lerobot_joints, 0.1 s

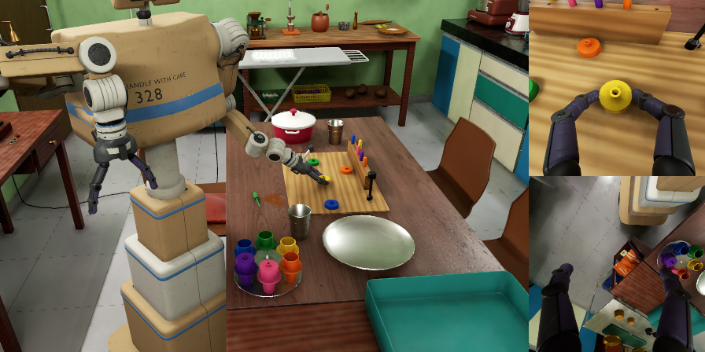R joints 116 43 -101 128 -84 19 84, 309 -269 361, 0 0 -100, 0 100 0, 126, tips 0 -74 146, 0 74 147. L joints -32 6 11 90 34 -23 125, 174 570 26, 37 69 -62, 88 -48 0, 44, tips 0 29 146, 0 -32 146. Torso joints 614. Base. Camera 1178 -628 882, -65 59 -48, 68 74 -2
{"right_j1.pos": 116.3, "right_j2.pos": 43.1, "right_j3.pos": -101.0, "right_j4.pos": 128.2, "right_j5.pos": -83.8, "right_j6.pos": 19.2, "right_j7.pos": 84.4, "right_grip.pos": 100, "right_thumb_x.pos": 0.0, "right_thumb_y.pos": -74.4, "right_thumb_z.pos": 146.1, "right_index_x.pos": 0.0, "right_index_y.pos": 73.6, "right_index_z.pos": 146.7, "left_j1.pos": -32.3, "left_j2.pos": 6.1, "left_j3.pos": 11.2, "left_j4.pos": 89.9, "left_j5.pos": 34.0, "left_j6.pos": -22.9, "left_j7.pos": 124.7, "left_grip.pos": 35, "left_thumb_x.pos": 0.0, "left_thumb_y.pos": 28.9, "left_thumb_z.pos": 145.9, "left_index_x.pos": 0.0, "left_index_y.pos": -32.2, "left_index_z.pos": 146.1, "t1.pos": 614.4, "forward.pos": 0.0, "left.pos": 0.0, "turn_left.pos": 0.0}

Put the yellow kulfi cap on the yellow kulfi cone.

{"right_j1.pos": 116.3, "right_j2.pos": 43.1, "right_j3.pos": -101.0, "right_j4.pos": 128.2, "right_j5.pos": -83.8, "right_j6.pos": 19.2, "right_j7.pos": 84.4, "right_grip.pos": 100, "right_thumb_x.pos": 0.0, "right_thumb_y.pos": -74.4, "right_thumb_z.pos": 146.1, "right_index_x.pos": 0.0, "right_index_y.pos": 73.6, "right_index_z.pos": 146.8, "left_j1.pos": -32.6, "left_j2.pos": 5.7, "left_j3.pos": 9.8, "left_j4.pos": 95.7, "left_j5.pos": 35.6, "left_j6.pos": -26.4, "left_j7.pos": 120.4, "left_grip.pos": 24, "left_thumb_x.pos": 0.0, "left_thumb_y.pos": 15.1, "left_thumb_z.pos": 142.1, "left_index_x.pos": 0.0, "left_index_y.pos": -12.1, "left_index_z.pos": 140.9, "t1.pos": 614.4, "forward.pos": 0.0, "left.pos": 0.0, "turn_left.pos": 0.0}
